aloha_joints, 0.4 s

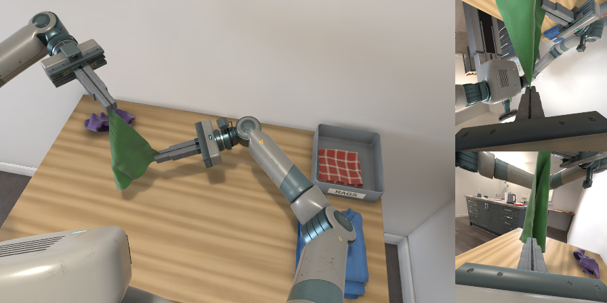R joints 54 15 -61 79 -52 68 -77, 530 154 176, -47 87 -17, 88 47 0, 2. L joints 78 56 -67 91 164 -93 102, 489 220 412, -55 -82 -17, 83 -55 0, 2. Torso joints 714. Base. Camera 55 -149 961, 57 13 -81, 26 -97 2
[1.367, 0.984, -1.174, 1.587, 2.863, -1.628, 1.786, 0.02, 0.942, 0.256, -1.064, 1.378, -0.914, 1.193, -1.341, 0.01, 0.714, 0.000, 0.000, 0.000]

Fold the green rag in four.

[1.335, 1.022, -1.164, 1.619, 2.868, -1.567, 1.776, 0.02, 0.992, 0.318, -1.096, 1.478, -0.970, 1.146, -1.230, 0.00, 0.714, 0.000, 0.000, 0.000]
